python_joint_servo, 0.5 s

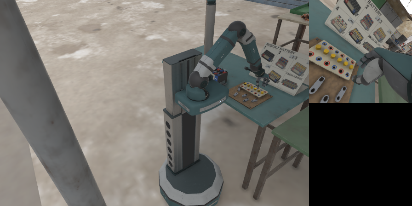R joints -85 39 111 -7 2, 96 566 960, -2 1 -100, 12 99 0, 38, tips 15 21 124, 21 73 125, 4 73 125. Torso joints 730. Base. Camera 912 -737 1919, -71 36 -61, 51 86 -9
arm.servo_j([-1.479, 0.674, 1.940, -0.124, 0.035])
arm.gripper.move(0.038)
arm.move_thumb(0.015, 0.021, 0.124)
arm.move_index(0.021, 0.073, 0.125)
arm.move_middle(0.004, 0.073, 0.125)
torso.move(0.730)
base.move(0.000, 0.000, 0.000)

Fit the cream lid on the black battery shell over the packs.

arm.servo_j([-1.588, 0.809, 1.749, -0.061, 0.004])
arm.move_thumb(0.015, 0.020, 0.125)
arm.move_middle(0.004, 0.074, 0.125)
